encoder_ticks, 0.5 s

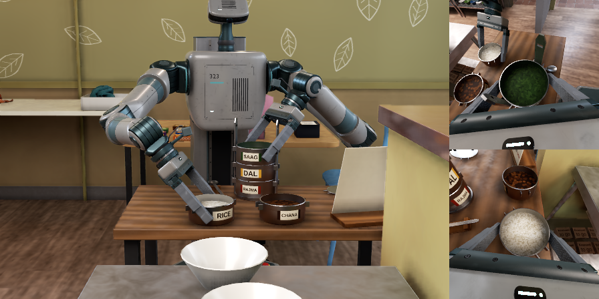R joints 71 26 -56 50 -85 73 -58, 838 -170 27, 20 63 -75, 95 -31 0, 128. L joints 60 23 -43 105 -105 85 -10, 635 -10 132, 17 -65 -74, -96 -26 0, 128. Torso joints 599. Base. Camera 2217 -369 464, -97 16 -20, 17 99 0
2855,2343,1407,2616,1079,2883,1385,128,2733,2315,1555,3247,857,3018,1938,128,599,0,0,2048

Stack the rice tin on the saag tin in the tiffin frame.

2865,2364,1404,2679,1071,2882,1454,105,2747,2334,1571,3263,883,3035,1947,128,600,0,0,2048
